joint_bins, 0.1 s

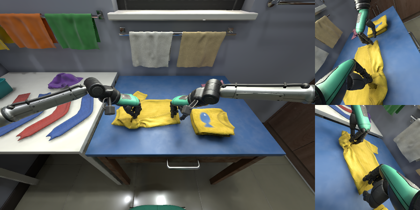R joints 112 49 -116 110 74 -37 26, 522 -93 793, -3 -2 -100, 73 69 -3, 26, tips 10 25 121, 26 65 129, 2 66 126, -13 68 122, -28 68 110. L joints 81 54 -80 106 84 -51 -12, 521 110 796, -1 1 -100, -49 87 1, 0, tips 12 -51 122, 21 -46 124, 7 -59 130, -13 -47 121, -28 -49 110. Torso joints 172. Base. Head 0 33. Camera 183 0 1216, 70 0 -71, 0 -100 0

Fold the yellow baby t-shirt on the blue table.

128 127 128 125 140 130 110 100 129 129 129 127 127 128 128 129 128 128 131 128 130 128 128 128 128 128 128 128 128 128 0 128 128 128 128 128 128 128 128 128 128 128 128 128 128 128 128 128 128 128 128 128
